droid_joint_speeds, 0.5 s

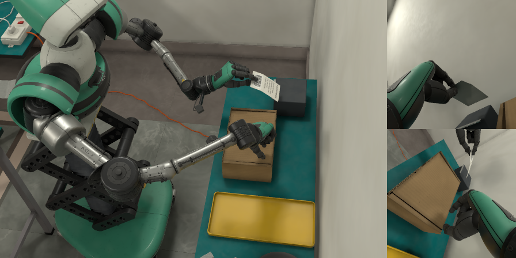R joints 82 34 -72 73 97 -58 -68, 638 -89 128, 33 0 -94, -1 100 0, 17, tips 15 25 124, 15 70 125, 7 44 74, -10 40 66, -21 39 59. L joints 31 42 -55 110 -73 -66 101, 585 172 171, 94 18 -29, -29 -3 -96, 0, tips 16 -42 124, 17 -53 125, 6 -45 63, -10 -43 55, -22 -42 50. Torso joints 211. Base. Camera 682 -970 1236, -18 64 -75, 98 17 -9

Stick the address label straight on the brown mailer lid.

[0.00, 0.00, 0.00, 0.00, 0.00, 0.00, 0.00, 0.82, 0.000, 0.000, 0.000, 0.000, 0.000, 0.000, 0.000, 0.000, 0.000, 0.000, 0.000, 0.000, 0.000, 0.000, 0.000, 0.00, -0.58, -0.26, -0.14, -0.30, -0.27, -0.25, 1.00, 0.000, 0.000, 0.000, 0.000, 0.000, 0.000, 0.000, 0.000, 0.000, 0.000, 0.000, 0.000, 0.000, 0.000, 0.000, 0.001, 0.000, 0.000, 0.000]
